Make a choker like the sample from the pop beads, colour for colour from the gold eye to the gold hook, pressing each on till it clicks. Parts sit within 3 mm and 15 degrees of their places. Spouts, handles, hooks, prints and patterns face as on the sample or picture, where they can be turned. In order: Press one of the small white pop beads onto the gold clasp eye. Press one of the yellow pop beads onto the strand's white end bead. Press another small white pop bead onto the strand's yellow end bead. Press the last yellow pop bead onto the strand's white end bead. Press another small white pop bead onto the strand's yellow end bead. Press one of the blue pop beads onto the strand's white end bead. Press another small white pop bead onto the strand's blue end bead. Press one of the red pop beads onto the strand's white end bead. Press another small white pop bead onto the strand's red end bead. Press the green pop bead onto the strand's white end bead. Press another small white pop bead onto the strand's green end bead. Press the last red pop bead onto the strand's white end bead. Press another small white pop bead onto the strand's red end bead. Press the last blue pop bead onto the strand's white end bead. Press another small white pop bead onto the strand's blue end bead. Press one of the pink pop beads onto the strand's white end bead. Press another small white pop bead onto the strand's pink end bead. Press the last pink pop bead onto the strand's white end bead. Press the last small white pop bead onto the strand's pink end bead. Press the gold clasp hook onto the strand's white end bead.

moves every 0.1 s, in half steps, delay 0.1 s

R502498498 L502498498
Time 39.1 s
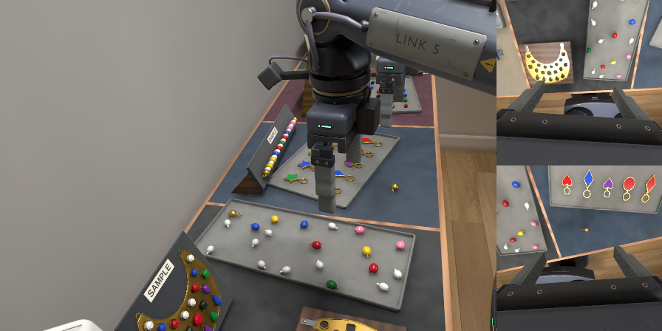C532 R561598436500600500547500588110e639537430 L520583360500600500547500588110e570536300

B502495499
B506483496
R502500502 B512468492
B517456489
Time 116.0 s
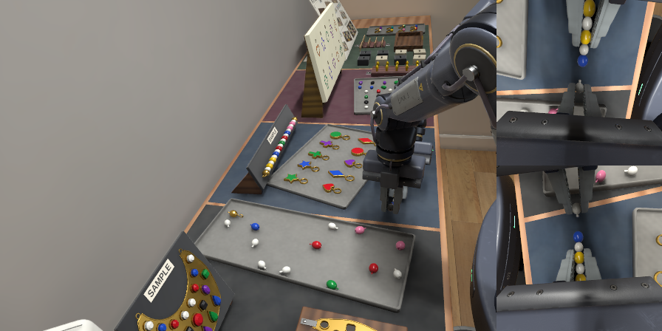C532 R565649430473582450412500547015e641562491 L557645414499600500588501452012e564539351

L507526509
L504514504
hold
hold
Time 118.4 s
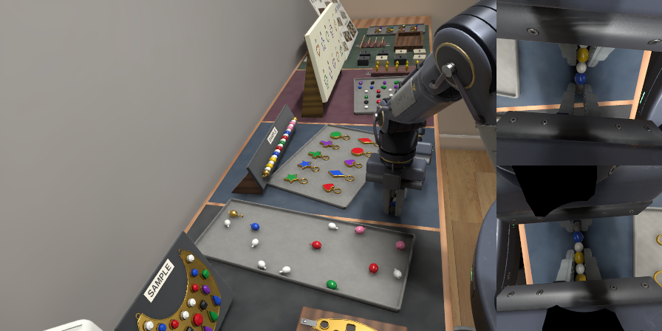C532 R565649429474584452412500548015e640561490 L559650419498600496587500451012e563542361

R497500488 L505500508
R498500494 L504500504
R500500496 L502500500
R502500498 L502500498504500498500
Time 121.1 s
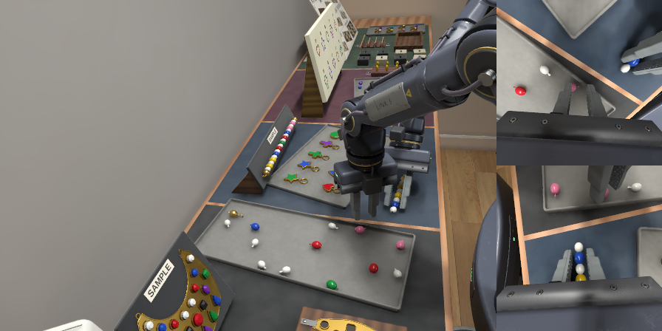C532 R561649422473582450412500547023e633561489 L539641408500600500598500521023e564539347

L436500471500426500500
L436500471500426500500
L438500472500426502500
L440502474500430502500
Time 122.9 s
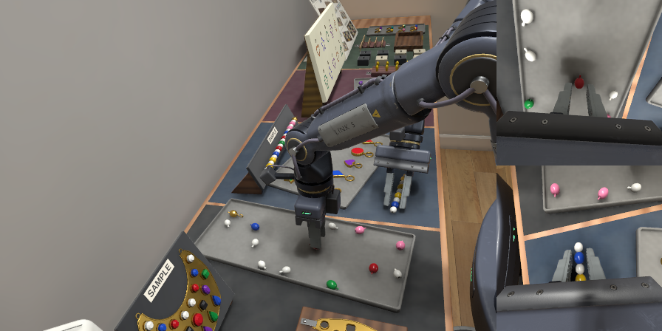C532 R561649422473582450412500547023e633561489 L515645397501600500539500592023e559541350

L502516498
L500506500500500502500
hold
L502498498
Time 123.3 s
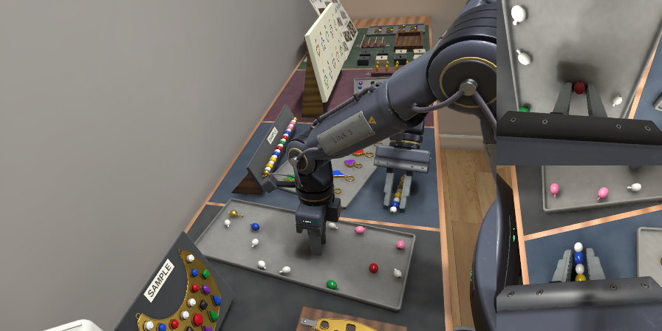C532 R561649422473582450412500547023e633561489 L515649397500600500540500592023e557542352

R502500500500500500477 L502498498500500500477
hold
hold
R502498498
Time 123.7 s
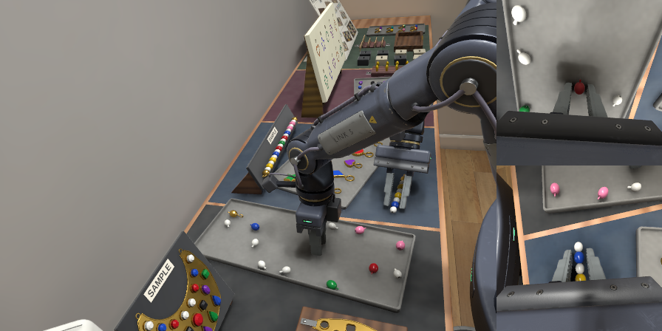C532 R561649422473582450412500547023e633561489 L515649397500600500540500592019e557542352

hold
hold
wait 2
R502500502 L502490498
R506500506 L502480498
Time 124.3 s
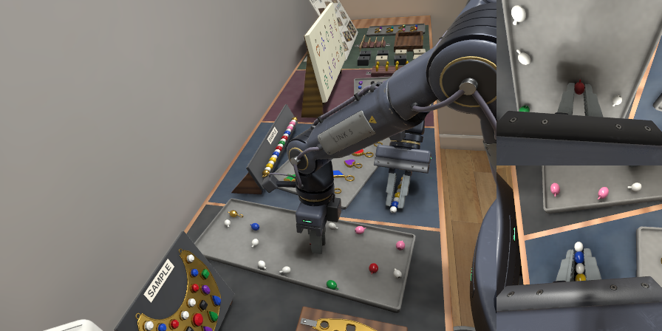C532 R561649422473582450412500547015e633561489 L515649397500600500540500592015e557542352

R509498513 L502468500500502500500
R513498517 L506462502500506500500
R513498519 L522468508500522500500
R515500519 L537478515500540500500
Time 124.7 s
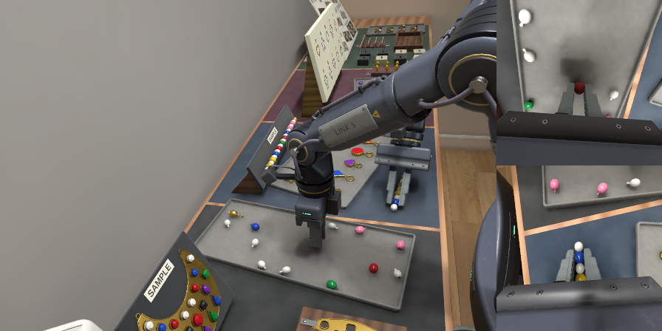C532 R562649424473582450412500548015e636561490 L515644397500600500541500591015e559541350

R513500519 L553492522500558500500
R511498519 L564496527502570500500
R507498513 L574500529502578500500
R506498506 L576498531502580500500
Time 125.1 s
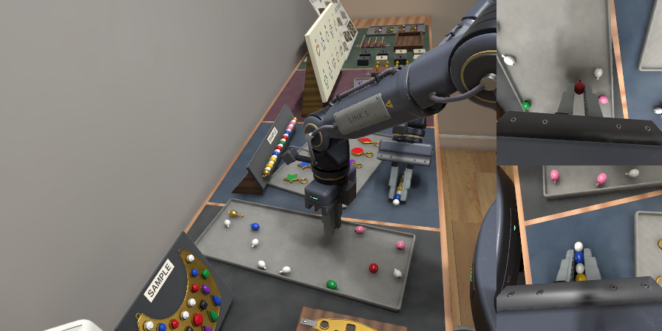C532 R565649428473582449412500547015e640562491 L525642402500600500571500570015e562539347

L572498531500578498500
L572498531500580498500
L572500529502578500500
L574500529502578500500e511498511
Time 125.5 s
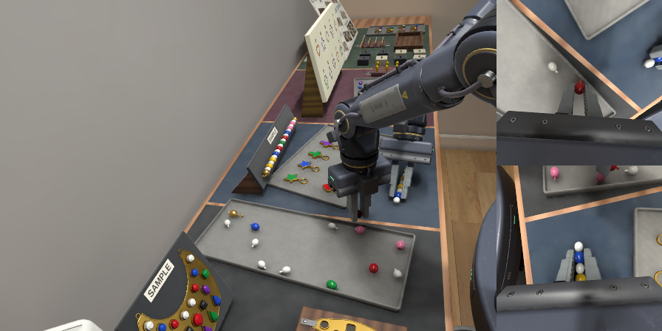C532 R565649429473582450412500547015e641562491 L540641409501600500598499520015e563539348

L570500527502574500500
L566504529502570500500
L552516526502554500500
L538528523500536500500
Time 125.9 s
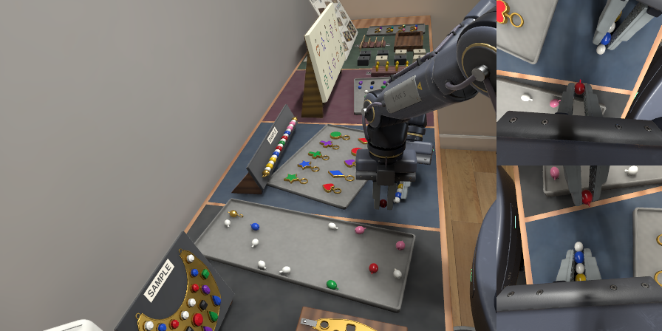C532 R565649429473582450412500547015e641562491 L554642415501600501595500468015e565539350

L523534518500516500500
L515534515
L509528509
L504516504502500500500
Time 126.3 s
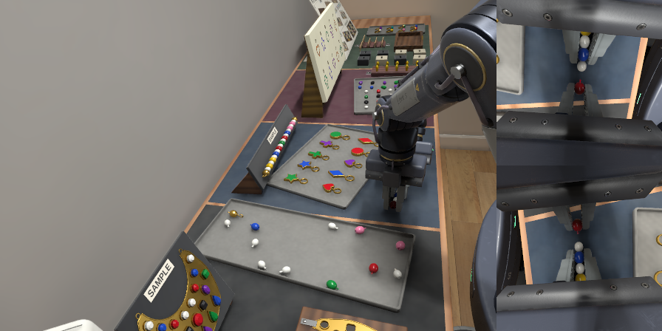C532 R565649430473582450412500547015e641562491 L559648419501600501588500453015e563541357

hold
hold
hold
hold
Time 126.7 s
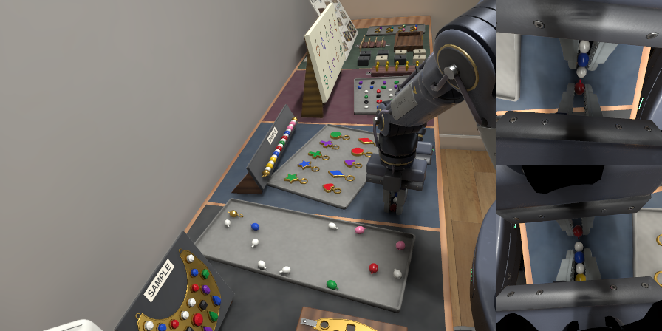C532 R565649429473582450412500547015e641562491 L560650420501600502588500453015e563541359

hold
hold
R500500498
hold
hold
R500498498
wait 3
L502500500500502500500
L504500502500504500500
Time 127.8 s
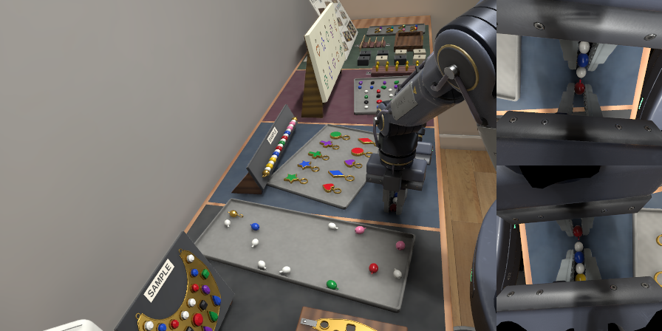C532 R565649429473582450412500547015e641562491 L560650420501600502588500453015e563541359

L504498504500504500500
L506498504
L506500506
L508500507
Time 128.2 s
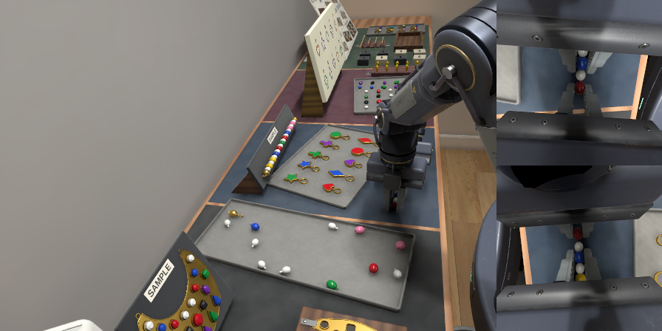C532 R565649429473582450412500547015e641562491 L561650421501600502587500451015e562542360

R498500494 L505498508
R497500490 L507498509
R495500486 L507498513
R493500481 L511496517
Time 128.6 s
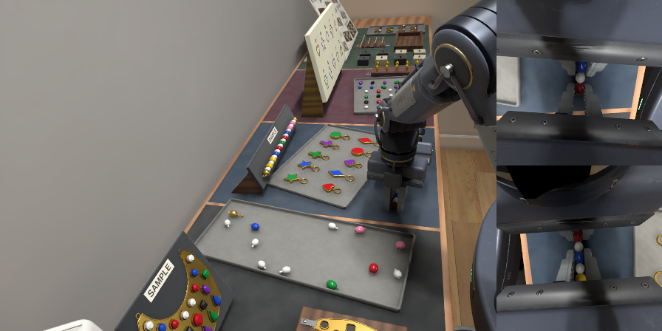C532 R565649429473583450412500547015e640562491 L561651422500600500587500451015e563542361

R492500477 L513496521
R490500475 L514496525
R488500473
hold
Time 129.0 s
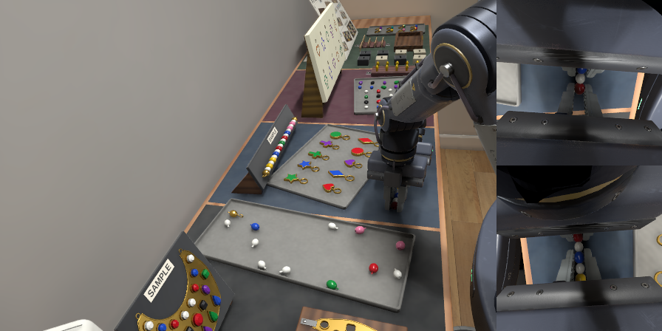C532 R565649429474583451412500548015e640561490 L561650422500600499587499451015e563542362

hold
R493500481 L511496517
R497500488 L507498511
R498498494 L506498504
R500498496 L502498500
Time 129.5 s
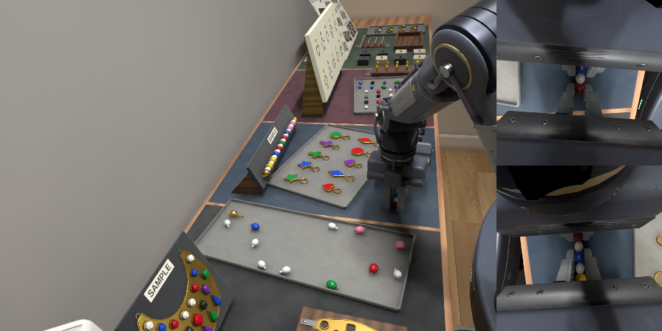C532 R565649429473583451412500548015e640561490 L561651422500600500587500451015e563542362

R500498498 L500498498
hold
hold
L500500498500500500510
L500500498500500500507
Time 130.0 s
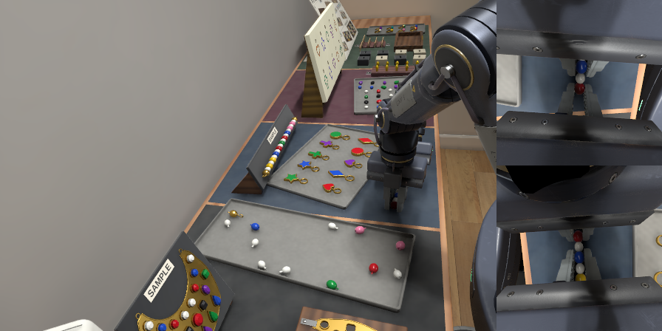C532 R565649429473582450412500547015e641562491 L561650422501600502587500451015e563542361

hold
hold
L502496496
L500488496
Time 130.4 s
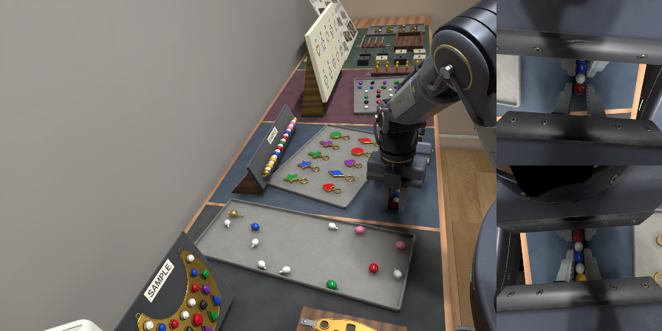C532 R565649429473582450412500547015e641562491 L561651422501600501587500451022e562542361

L500478496
L495466490
L489458483500496500500
L479464480500484500500
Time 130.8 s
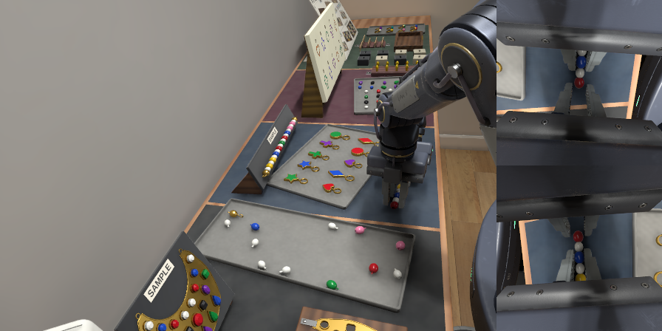C532 R565649429473582449412500547015e641562491 L560645421501600502587500451022e563541358

L469478484500468500500
R502500498 L453490487500448500500
L443496488500434498500
L439500488500426498500
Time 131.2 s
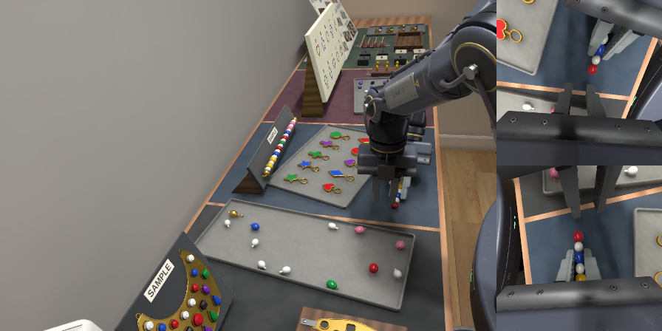C532 R565649429473582450412500547015e641562491 L553641418501600502597500476022e564539352

L435500487500422498500
L435498487500422498500
L435498487500422498500
L437498487500422498500
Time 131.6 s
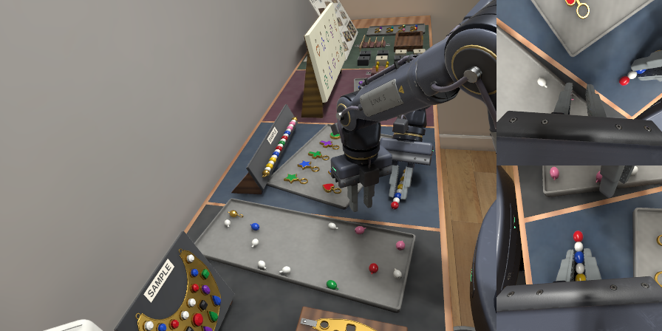C532 R565649429473582450412500547015e641562491 L539641415502600503595498530022e563540353

L437500487500424498500
L437500489500424498500
L435500489500424498500
L435498487500422496500
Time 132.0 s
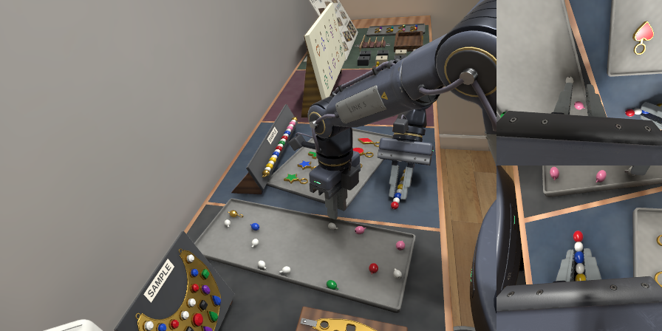C532 R565649429473582450412500547015e641562491 L526642413502600503566496575022e561541355

L435498487500422496500
L437498487500424498500
L435498489498424498500
L435500487498422496500
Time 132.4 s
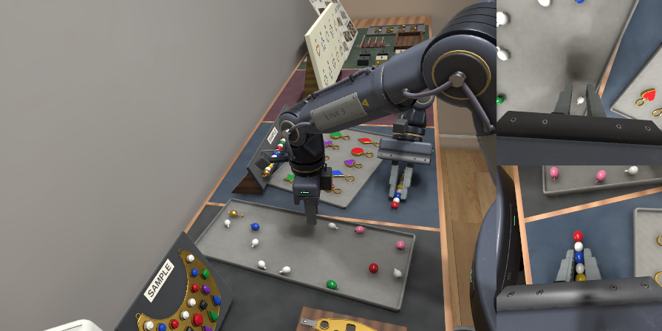C532 R565649429473582450412500547015e641562491 L512641411502600504516495599022e558543358

L437500487500424496500
L437498487500422496500
L435498487498422496500
L435500489498422496500
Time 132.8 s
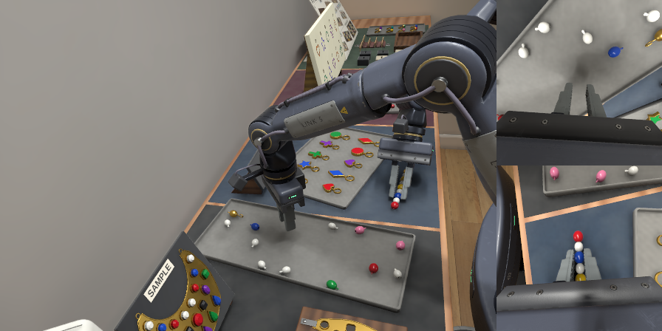C532 R565649429473582450412500547015e641562491 L499641408503600505462496592022e554547363

L437502489498424498500
L443504490500430498500
L453504491500442498500
L469502492500460498500
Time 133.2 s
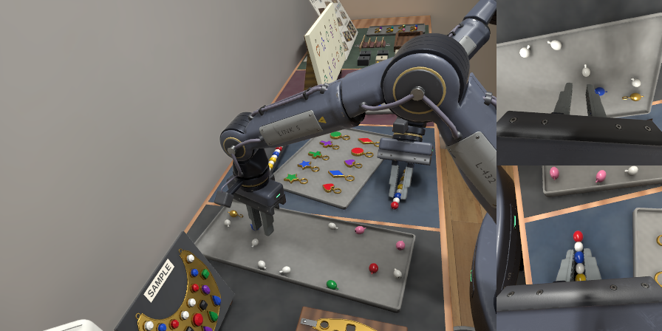C532 R565649429473582450412500547015e641562491 L487642406503600506422499562022e549552369

L482500495500478498500
L496498500500492500500
hold
hold
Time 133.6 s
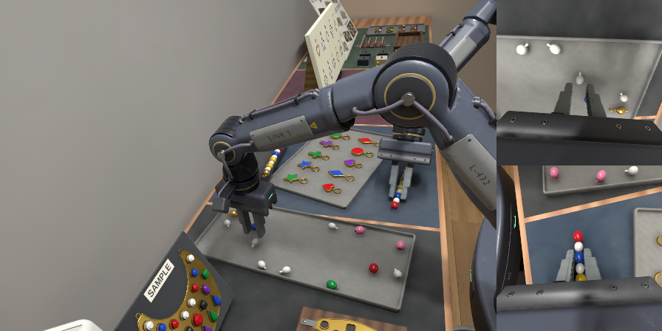C532 R565649429473582450412500547015e641562491 L483642406503600506413500550022e547555370

hold
hold
L500508498
L500516496
L500526496500498500500
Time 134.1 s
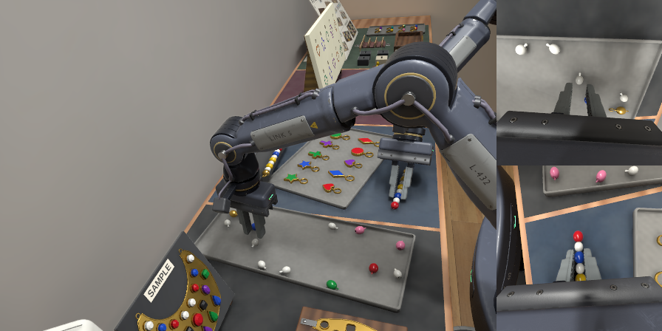C532 R565649429473582450412500547015e641562491 L483643406503600506414500550022e547555370

L500530498500496500500
L500526498
L502516498
hold
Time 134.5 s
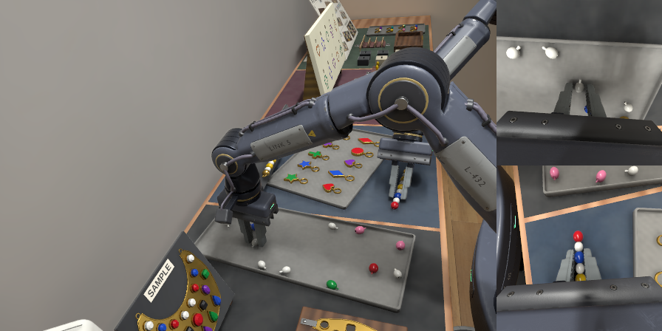C532 R565649429473582450412500547015e641562491 L483649405503600506413500549022e546557371

hold
hold
L502498500500500500478
hold
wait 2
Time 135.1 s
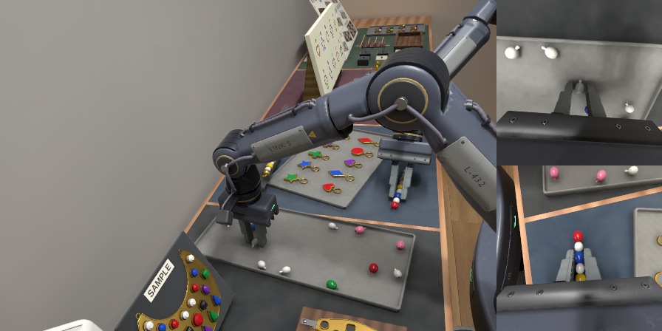C532 R565649429473582450412500547015e641562491 L483649405503600506413500549022e545557372

hold
hold
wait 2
L500490498
L500480498
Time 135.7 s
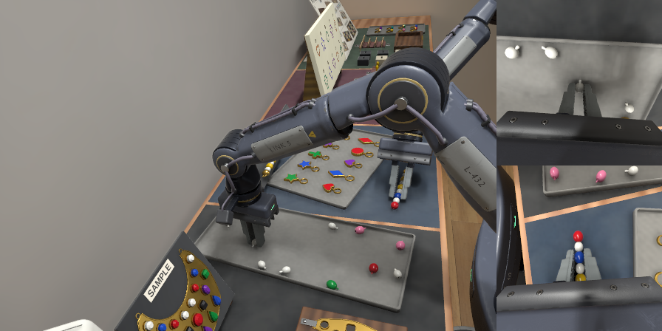C532 R565649429473582450412500547015e641562491 L483649405503600506413500549012e545557372

L502468498500502500500
L506462498500506500500
L518468499502520502500
L530480500502536502500
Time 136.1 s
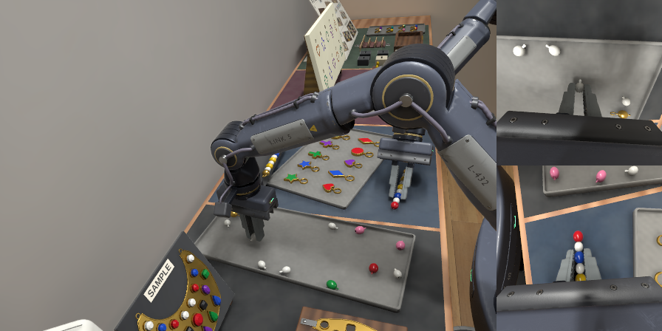C532 R565649429473582450412500547015e641562491 L483644405503600506414500550012e547555370

L546490503500554502500
L554496504500566504500
L560498504502572504500
L560498504502572504500
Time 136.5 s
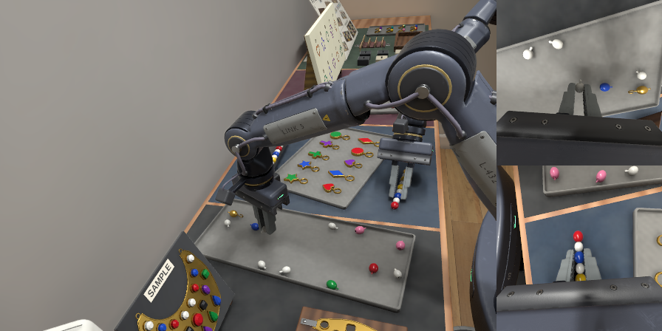C532 R565649429473582450412500547015e641562491 L491641406503600505436498577012e551550366

L560498502500572504500
L562500502500574504500
L562498504500574504500
L564498505500574502500
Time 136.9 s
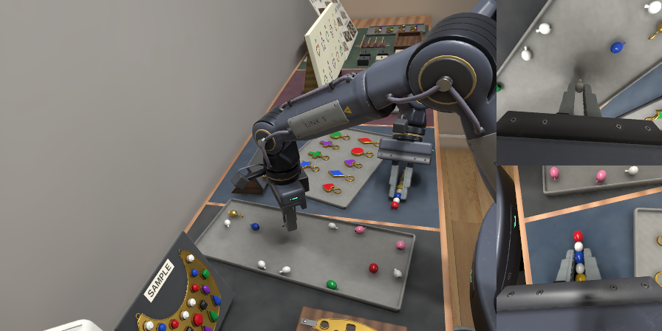C532 R565649429473582450412500547015e641562491 L504641407502600504482496598012e556545361

L562498504500574502500
L560500502502574502500
L562500504502574502500
L560498504500572502500
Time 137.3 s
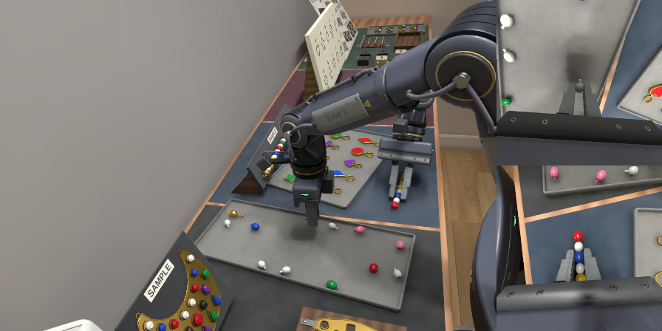C532 R565649429473582450412500547015e641562491 L516641409502600503535496594012e559542356

L562498504500574504500
L564498503500576502500
L564500503500576502500
L560500504500572502500
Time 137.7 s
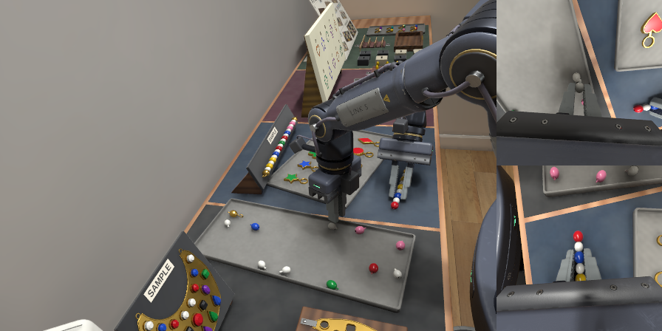C532 R565649429473582450412500547015e641562491 L529641410501600502578497563012e562540351

L560500504500574502500
L560498502498574502500
L560498502498572502500e512494497
L562498504500572500500
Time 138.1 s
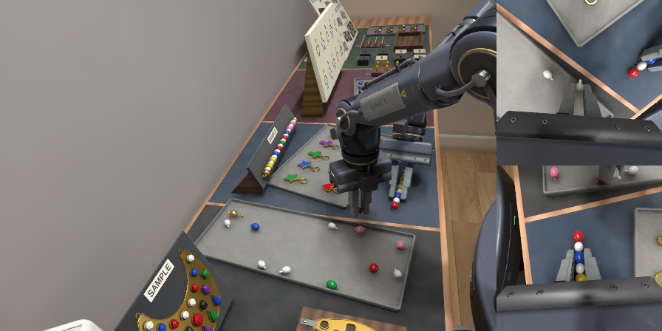C532 R565649429473582450412500547015e641562491 L541642411501600501599499516012e563539349

L562500504500572500500
L556504504500566500500
L544514507500548500500
L533526510500534500500
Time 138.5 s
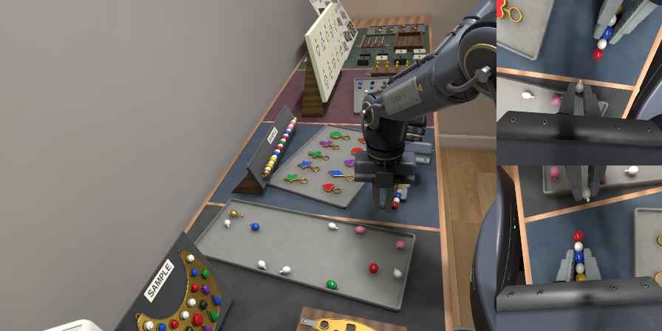C532 R565649429473582450412500547015e641562491 L552642412500600500594500467012e565539349

L521534514500516500500
L513534513
L507526509500500500500
L504514504
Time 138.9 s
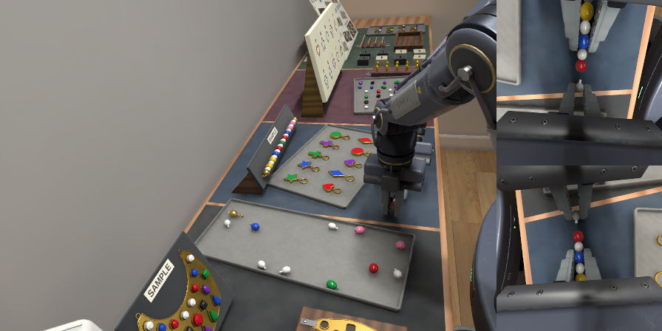C532 R565649429473582450412500547015e641562491 L557648415501600500588499453012e563540354

L502506500
hold
hold
hold
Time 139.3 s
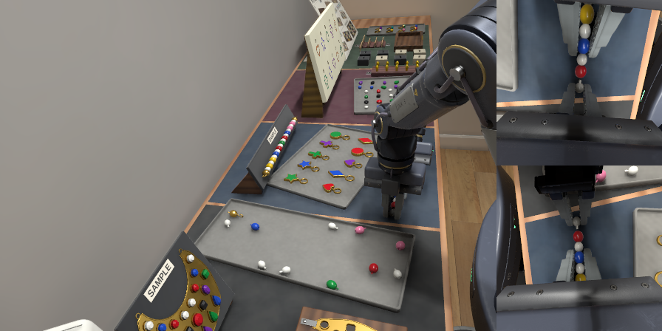C532 R565649429473582450412500547015e641562491 L558650416500600500588500453012e563541356

hold
L500500500500498502500
L502500502500496502500
L504500504
L506498506
L506498506
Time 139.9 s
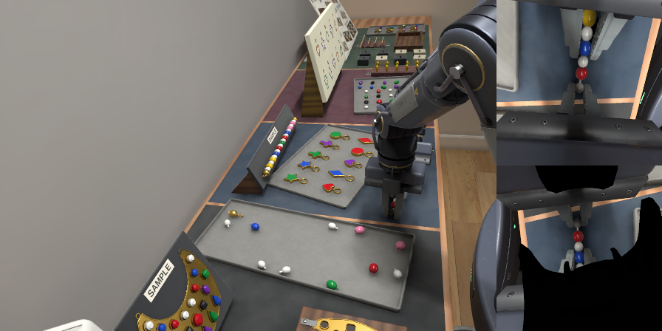C532 R565649429473582450412500547015e641562491 L558650417500600500589500454012e563541357

R500498498 L508500507
R498498494 L508500507
R497500492 L505498508
R495500488 L507498511
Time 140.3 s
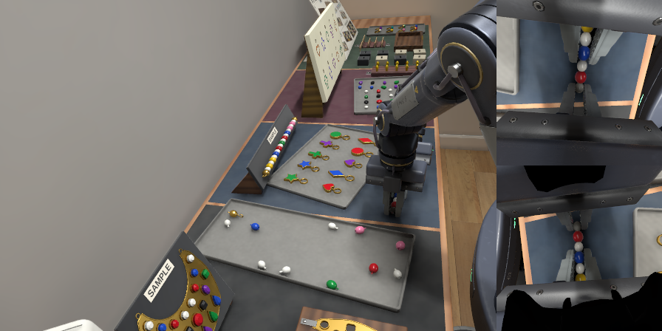C532 R565649429473582450412500547015e641562491 L559650418499600499589500454012e563541358

R493500483 L509498515
R491500479 L511498519
R490500475 L512498523
hold
